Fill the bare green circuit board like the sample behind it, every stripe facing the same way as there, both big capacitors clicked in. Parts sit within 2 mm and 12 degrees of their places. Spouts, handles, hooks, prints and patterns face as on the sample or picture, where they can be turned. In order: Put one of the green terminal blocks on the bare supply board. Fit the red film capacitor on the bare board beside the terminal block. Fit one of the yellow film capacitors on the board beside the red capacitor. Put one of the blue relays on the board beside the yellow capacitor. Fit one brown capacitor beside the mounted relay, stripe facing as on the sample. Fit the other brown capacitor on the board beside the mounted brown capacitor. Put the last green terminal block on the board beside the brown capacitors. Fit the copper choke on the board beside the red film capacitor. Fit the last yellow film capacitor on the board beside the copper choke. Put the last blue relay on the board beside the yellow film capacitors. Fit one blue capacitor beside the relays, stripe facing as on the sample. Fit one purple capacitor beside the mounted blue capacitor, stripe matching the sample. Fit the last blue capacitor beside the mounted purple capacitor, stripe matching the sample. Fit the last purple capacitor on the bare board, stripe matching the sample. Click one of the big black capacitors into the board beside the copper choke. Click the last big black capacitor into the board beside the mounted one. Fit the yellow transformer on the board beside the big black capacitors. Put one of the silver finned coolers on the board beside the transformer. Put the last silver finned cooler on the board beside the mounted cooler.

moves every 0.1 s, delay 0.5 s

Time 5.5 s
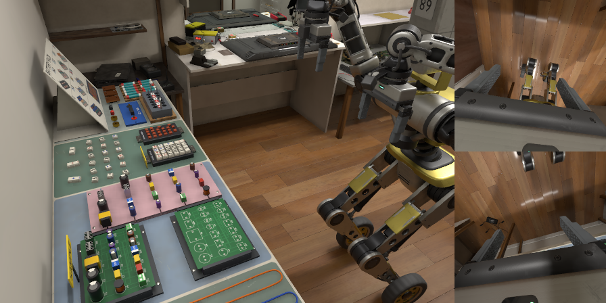C534 R566592505500600500531500405110e602558564 L595605426500600500469500595110e657566393

hold
R500498500 L500498500
R500492500e500492500 L500492500e500492500
R500484500e500483500 L500484500e500483500
R500478500e500479500 L500478500e500478500
R500474500e500478498 L500474500e499478501
R500475500e500479498 L500475500e500478501
R500479500e500480500 L500479500e500480500
R500481500e500480500 L500481500e500480500
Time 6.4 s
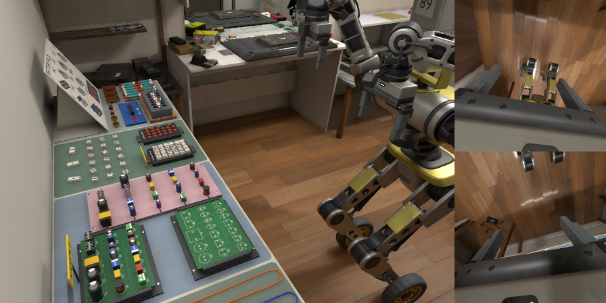C534 R566589505500600500531500405110e602557564 L595603426500600500469500595110e657565393

R500481500e500480501 L500481500e500480500
R500481500e500480500 L500481500e500480500
R500482500e500480501 L500482500e500481499
R500486500e500481502 L500487500e500481498
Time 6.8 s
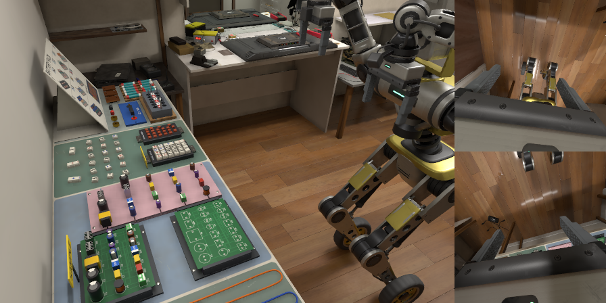C534 R566578505500600500531500405110e602547563 L595592426500600500469500595110e657555394

Re500489502 L500494500e500489498
R500499500
hold
hold
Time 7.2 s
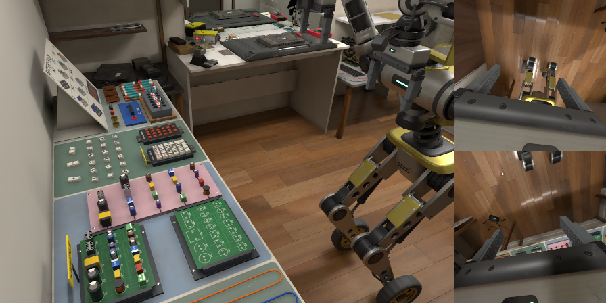C534 R566570505500600500531500405110e602539563 L595583426500600500469500595110e657546394

hold
B500500503
B501500512
B503500526
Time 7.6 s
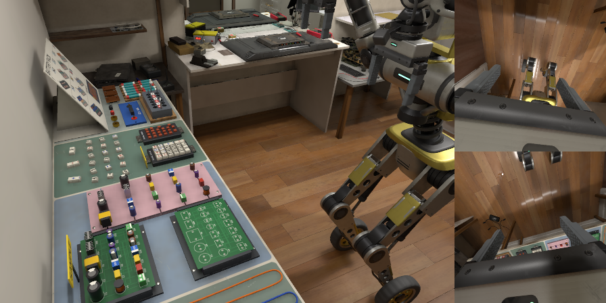C534 R566567505500600500531500405110e602533564 L595581426500600500469500595110e657541393

R500500499 L500500499 B504500540
B505500552
R500500499 L501500499 B506500561
B507501568
R500500499 B507501572
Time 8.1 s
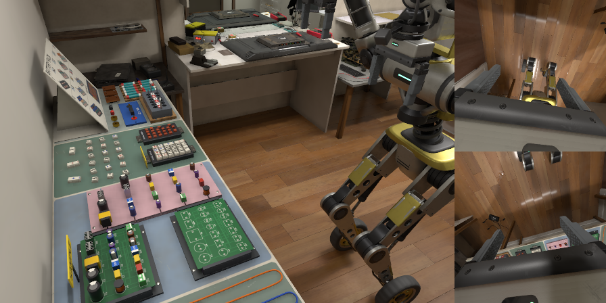C534 R566567504500600500533500405110e601534563 L596581426500600500467500594110e659541393

B507501572
B507500569
B506500563
B505500554
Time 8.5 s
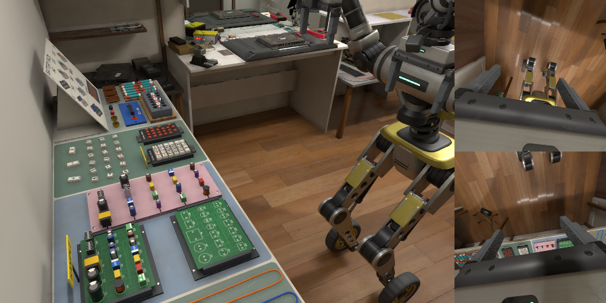C534 R564567487500600500546500411110e590534551 L606581415500600500453500588110e673541392

B504500543
B503500530
R499500501 B502500516
R499500502 L499499501 B503500505
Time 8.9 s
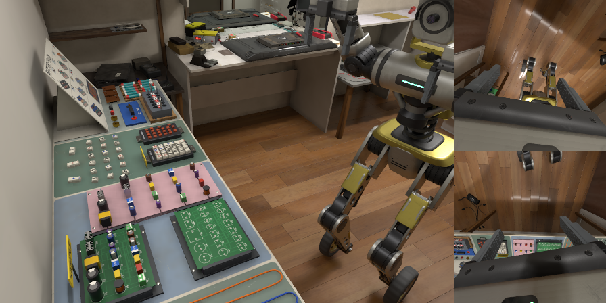C534 R566567463500600500565500424110e577533532 L623581402500600500435500576110e693542394

B508500500
L499500500 B517500499
B528500499
B537500500
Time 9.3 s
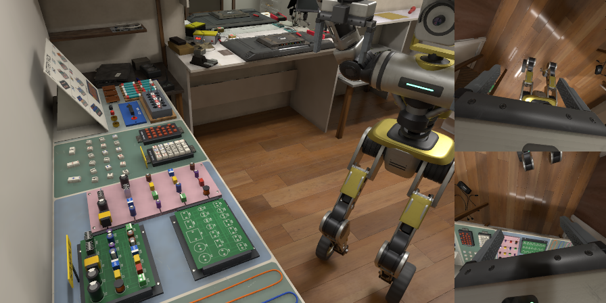C534 R570567449500600500575500433110e571533518 L634581396500600500425500567110e705542398

B545500501
B552500501
B557500500
B561500500
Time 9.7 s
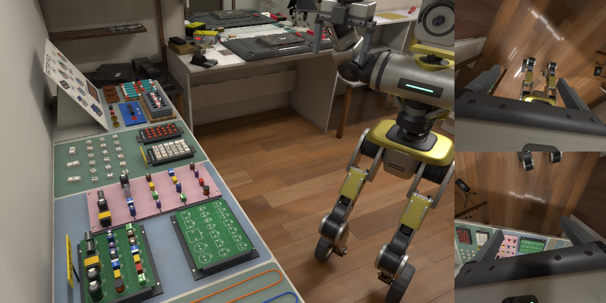C534 R568567447500600500575500434110e568534515 L633580394500600500425500566110e703541396

B565500500
B567500500
B567500500
B566500501
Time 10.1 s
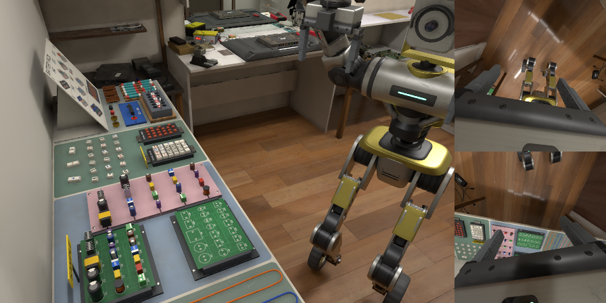C534 R555567432500600500575500434110e556534501 L620581379500600500425500566110e690541382

B564500501
B561500500
B556500500
B550500500
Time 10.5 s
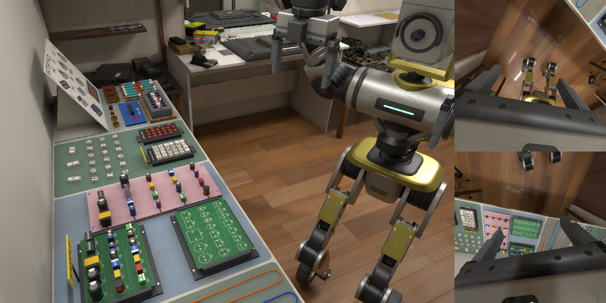C534 R536567410500600500575500434110e537534479 L601581357500600500425500566110e672541360

B543500500
B535500500
B526500500
B517500500
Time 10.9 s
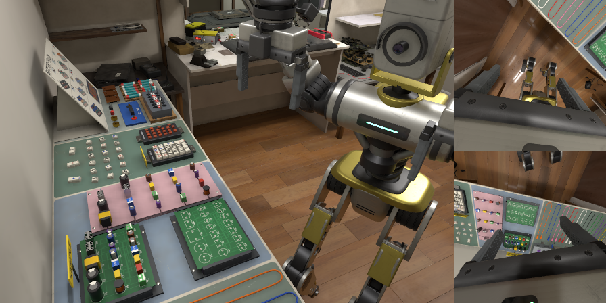C534 R517567388500600500575500434110e518534458 L582581336500600500425500566110e653541339

hold
hold
hold
hold
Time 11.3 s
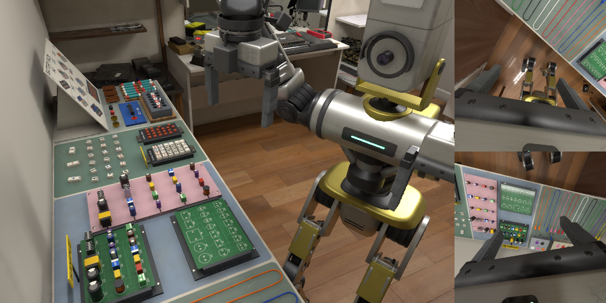C534 R504567374500600500575500434110e505534443 L569581321500600500425500566110e640541324

hold
hold
hold
R500514500500507500486e491506502
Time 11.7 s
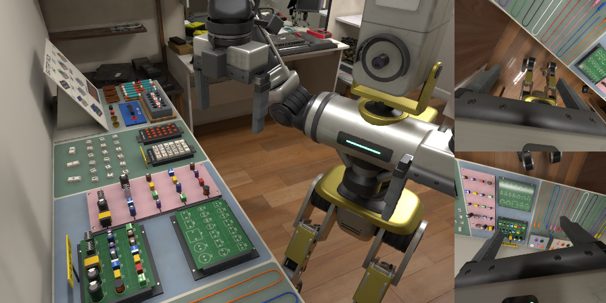C534 R502567370500600500575500434110e502534439 L567581318500600500425500566110e637541321

R499529501500515500472e482512505
R496541503500522500500e475518508
R493548507500526500486e472522510
R487549512500528500500e472525515
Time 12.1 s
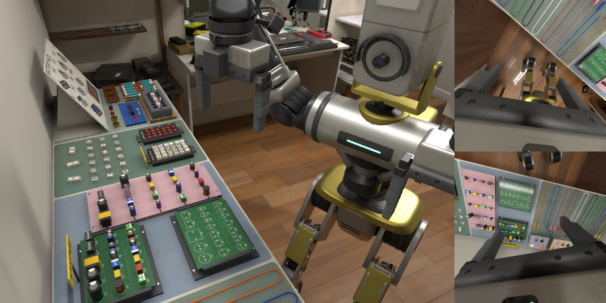C534 R502567371500600500575500434110e503534440 L567581318500600500425500566110e637541321

R481545518500529500486e475527520
R476541523500529499500e476530525
R473538526500528500486e480530528
R471535528500528500500e482533529
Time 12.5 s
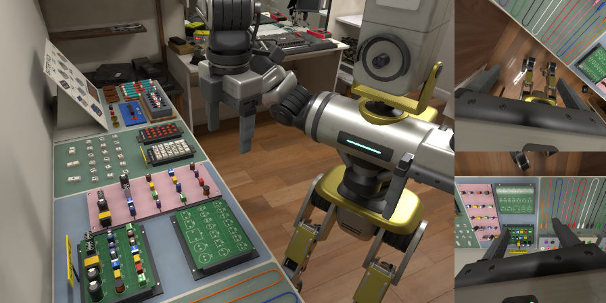C534 R501581372500600500556500417069e496538442 L567581318500600500425500566110e637541321

R470533528500528500486e486533530
R469532529500529500500e489536530
R469531530500529500500
R468531531501528500500
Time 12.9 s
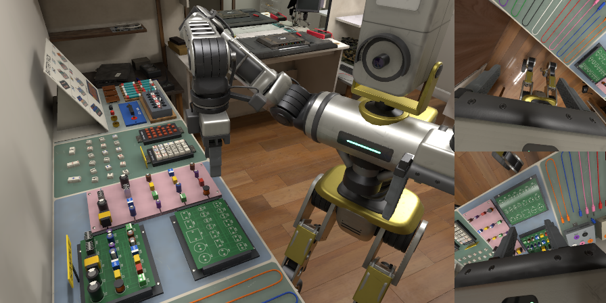C534 R492601380500600500516500401041e484550450 L567581318500600500425500566110e637541321

R468530531501528501500e499534527
R468530530500528501500e501536525
R468530530500528500500e504534524
R469531530500528500500e506529520
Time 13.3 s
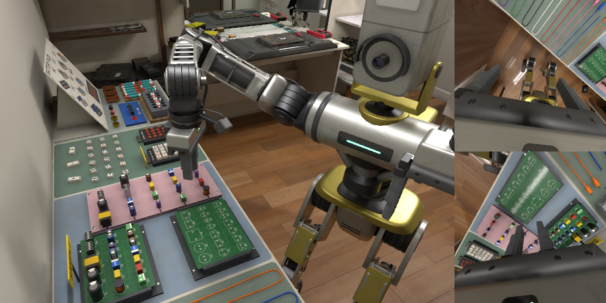C534 R478615393500600499472500404026e478565463 L567581318500600500425500566110e637542321

R469532528501527501500e506526518
R473534525501523501500e507520514
R478536521500518500500
R487529512500510500500
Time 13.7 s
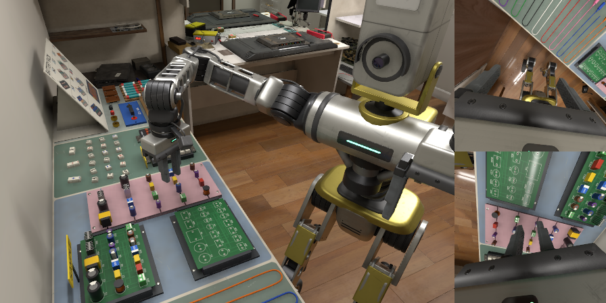C534 R464629406500600500434500424026e477581476 L567581318500600500425500566110e637541321

R495521505
R499512501
hold
R500501500
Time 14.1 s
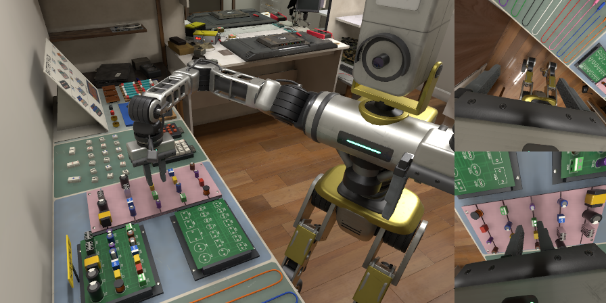C534 R451644418500600500411500454026e480592483 L567581318500600500425500566110e637541321

hold
hold
hold
R500507499
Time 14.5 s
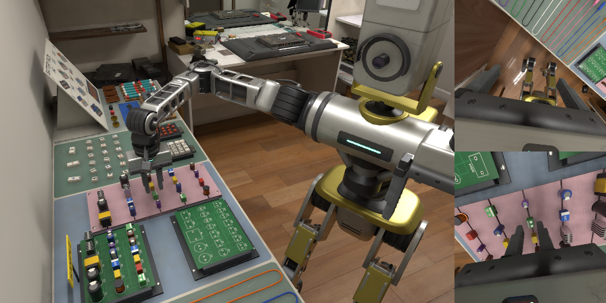C534 R449652421500600500409501460026e481595485 L567581318500600500425500566110e637541321

R499513499
R499514500
R500511500
R500506500
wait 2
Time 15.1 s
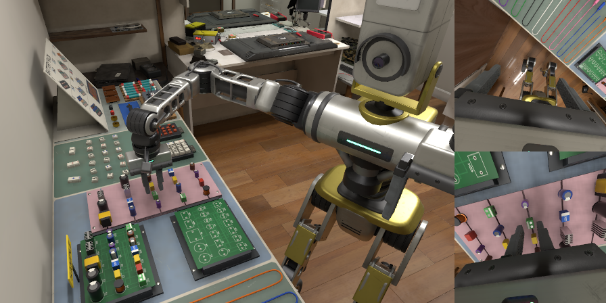C534 R449653421500600500409500459026e481595485 L567581318500600500425500566110e637541321

R501500500500500500474
hold
hold
hold
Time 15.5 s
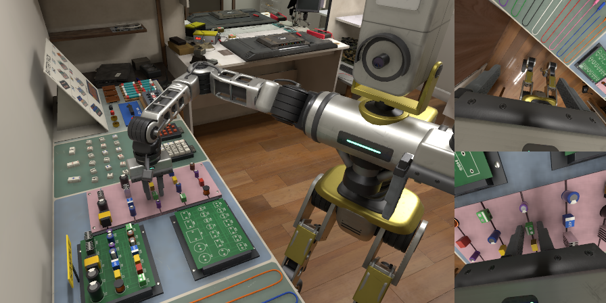C534 R449658420500600500409500459026e480595485 L567581318500600500425500566110e637541321

hold
hold
R503487497
R509476493
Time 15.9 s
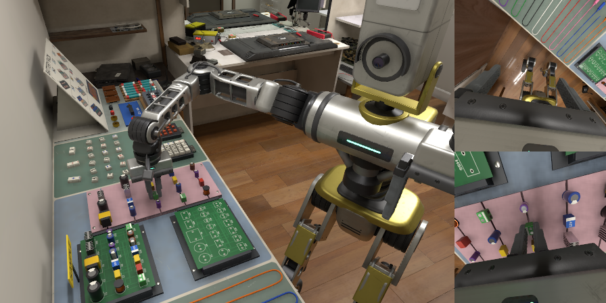C534 R449658421500600500409500459013e481595485 L567581318500600500425500566110e637541321

R523478483
R535485473
R541491469500500500500
R542495468
R543497468
R543499468
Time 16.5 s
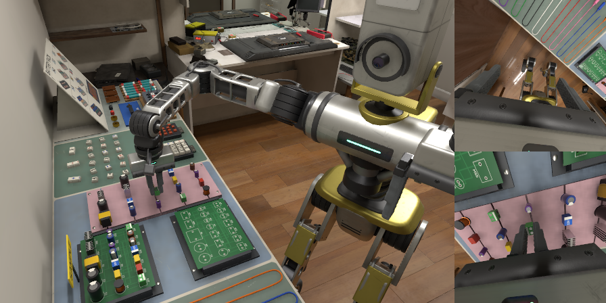C534 R452652418500600500409500459013e481595485 L567581318500600500425500566110e637541321

R542499467
R543500468e490480459
R543501468e492480456
R542501468e495483452
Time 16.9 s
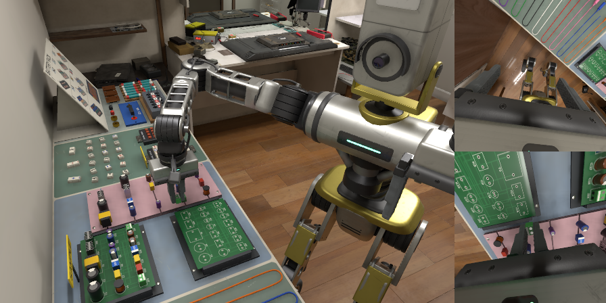C534 R470648405500600501409500459013e477590478 L567581318500600500425500566110e637541321

R541502469e498486450
R538504471e501490452
R527507479e502495465
R515509488
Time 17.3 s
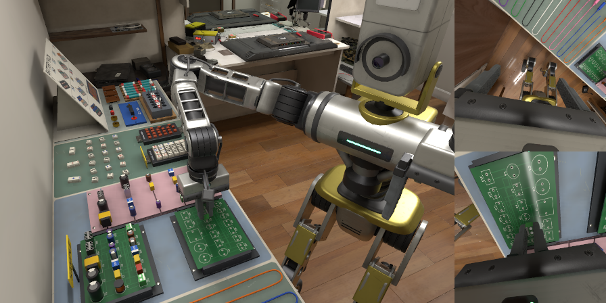C534 R489648390500600501409500459013e471582461 L567581318500600500425500566110e637541321

R506506495
hold
R500501500
hold
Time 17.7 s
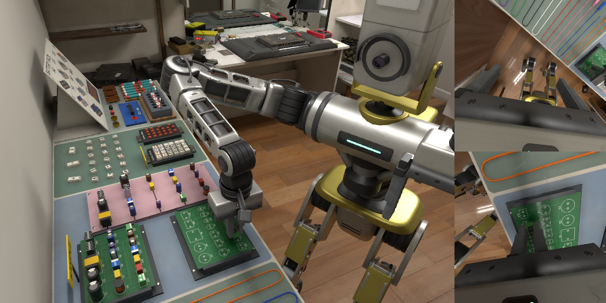C534 R506649377500600501409500459013e470576439 L567581318500600500425500566110e637541321

hold
hold
R500502499
R500505499
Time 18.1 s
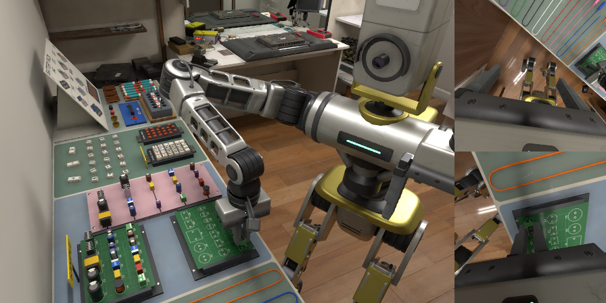C534 R509651375500600500409500459013e471576433 L567581318500600500425500566110e637541321

R500505500
R500503500
R500504500
R500506500
R500505500
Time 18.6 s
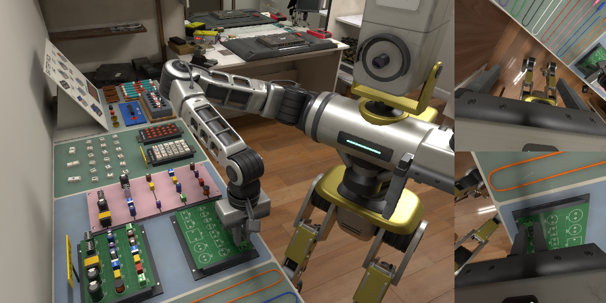C534 R509652375500600500409500459013e471576433 L567581318500600500425500566110e637541321

hold
hold
R500501500500500500510
R500501500500500500508
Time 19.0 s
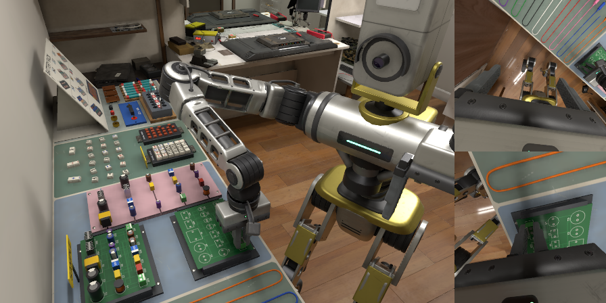C534 R509654375500600500409500459013e471577432 L567581318500600500425500566110e637541321

hold
hold
R498494503
R495483509
R490480521
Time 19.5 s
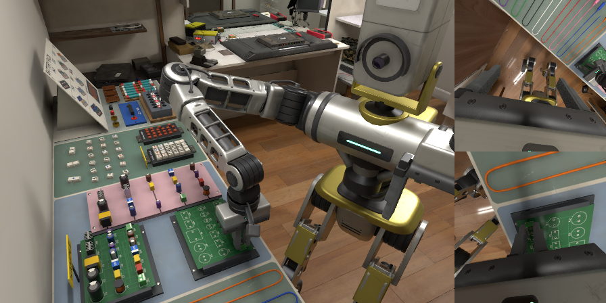C534 R509655375500600500409500459021e471578432 L567581318500600500425500566110e637541321

R483486536
R478494547500500500503
R476498550e508517567
R477499549
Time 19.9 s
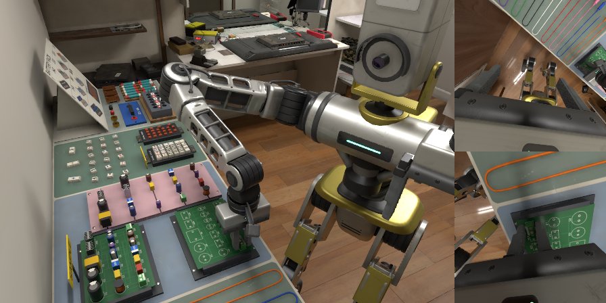C534 R509654376500600500409500459021e471578433 L567581318500600500425500566110e637541321

R477500549
R476501549
R477502549
R477504549
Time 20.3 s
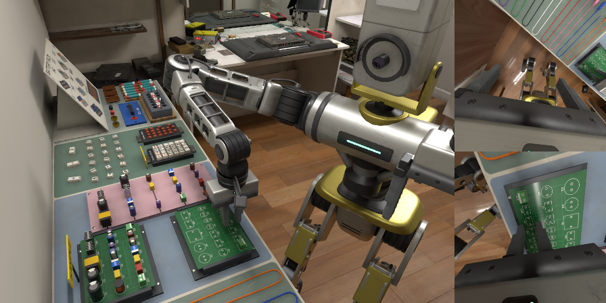C534 R502648390500600500409500459024e470579454 L567581318500600500425500566110e637541321

R477505547
R482507539
R488509525
R493508513
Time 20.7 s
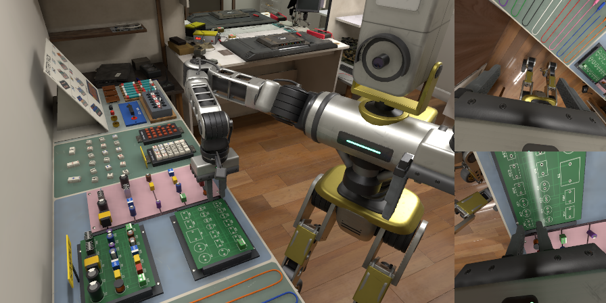C534 R492648412500600499409500459024e480593483 L567581318500600500425500566110e637542321

R496505506
hold
hold
hold
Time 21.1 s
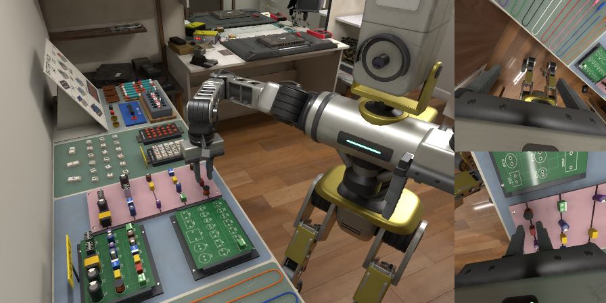C534 R483650431500600499409500459024e497609501 L567581318500600500425500566110e637542321

R500507500
R500513500
R500513500
R500509500
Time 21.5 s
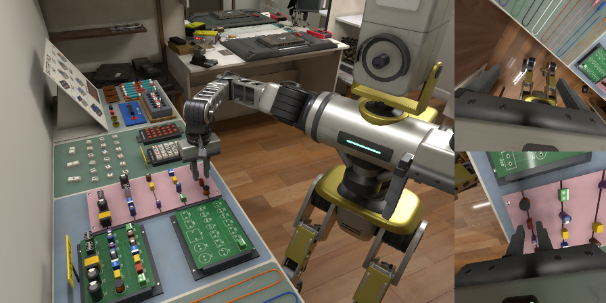C534 R481653435500600500409500459024e501610503 L567581318500600500425500566110e637541321

R500505500
hold
R500500500
R500500500500500500476
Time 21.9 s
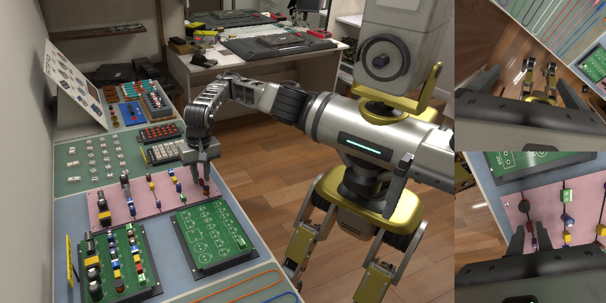C534 R481656435500600500409500459024e501610503 L567581318500600500425500566110e637541321

hold
hold
hold
hold
hold
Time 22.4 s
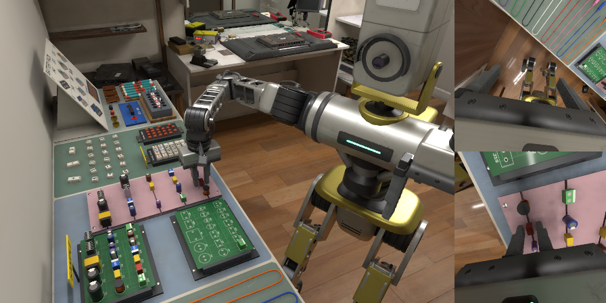C534 R481658435500600500409500459024e501610504 L567581318500600500425500566110e637541321

R501487498
R503474494
R510473480
R517478465
R521486456500499500500
R522494453
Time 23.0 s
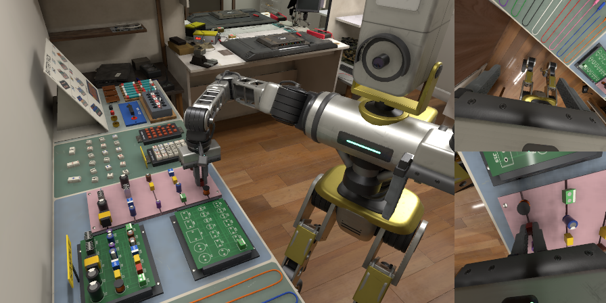C534 R481658435500600500409500459011e501610503 L567581318500600500425500566110e637541321

R523499452
R523501452e469465444
R523503451e476465438
R522504452
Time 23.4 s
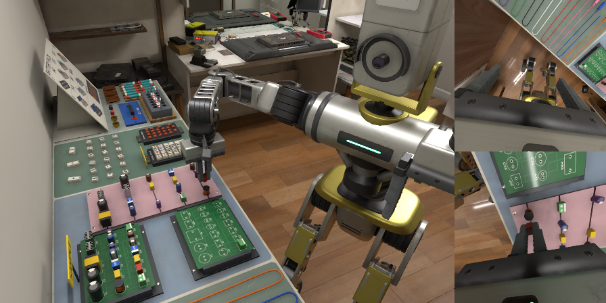C534 R485647426500600501409500459011e491604497 L567581318500600500425500566110e637541321

R522506454
R520509458
R513512471
R506514485
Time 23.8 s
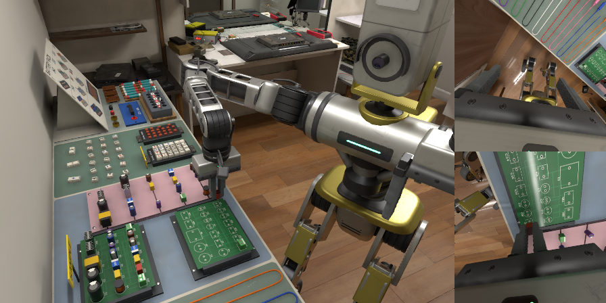C534 R495646405499600501409500458011e475588474 L567581318500600500425500566110e637541321

R502510494
R500504498
hold
hold
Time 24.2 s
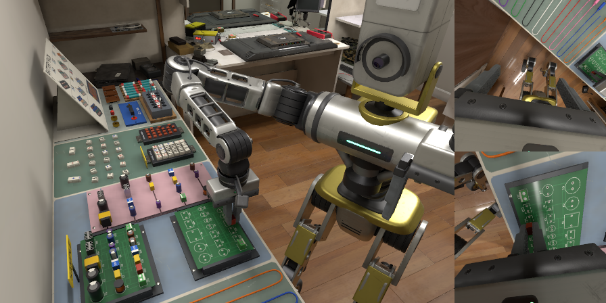C534 R504648386500600501409500459011e470579447 L567581318500600500425500566110e637541321

R500502500
R500504500
R500506500
R500507500
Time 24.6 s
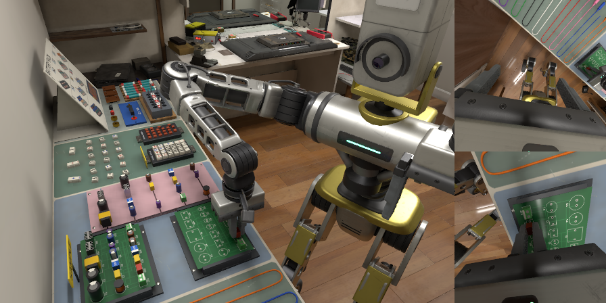C534 R506652381500600500409500459011e469580441 L567581318500600500425500566110e637541321

R500505500
hold
hold
R500501500500500500510
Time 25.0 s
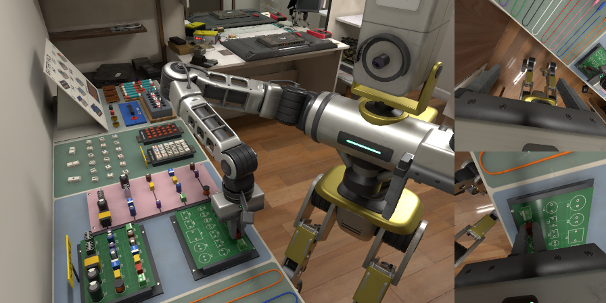C534 R506654381500600500409500459011e469580441 L567581318500600500425500566110e637541321

R500501500500500500508
hold
hold
R499493501
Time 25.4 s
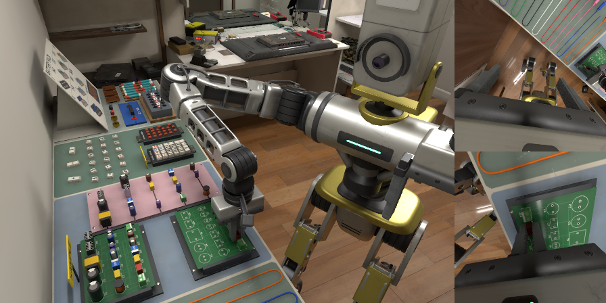C534 R506655381500600500409500459011e469581440 L567581318500600500425500566110e637541321

R498481503e502490509
R491475511e502491523
R479478525e503500543
R470486536500500500503e506510555
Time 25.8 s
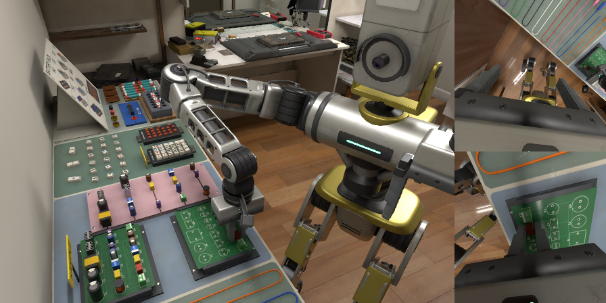C534 R506655381500600500409500459019e469581440 L567581318500600500425500566110e637541321

R468494540e509519560
R467500541e514524557
R466503541
R466504541
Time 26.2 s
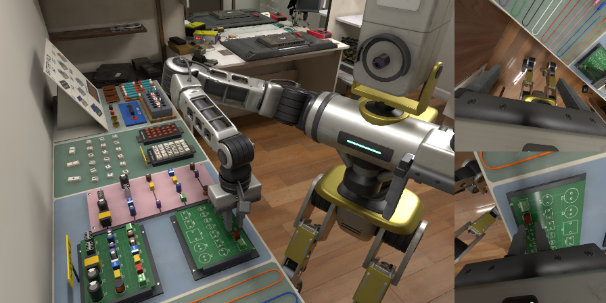C534 R503647385500600500409500459019e470579445 L567581318500600500425500566110e637541321

R466505541
R466506541501500500503
R466507541
R466507541e524522523
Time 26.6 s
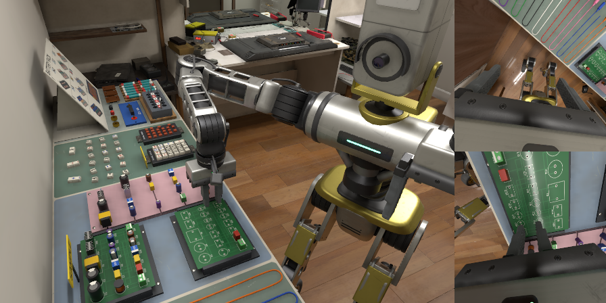C534 R489645403500600499409500459022e474586471 L567581318500600500425500566110e637541321

R468508539
R474510531
R483511520501501501500
R491509510
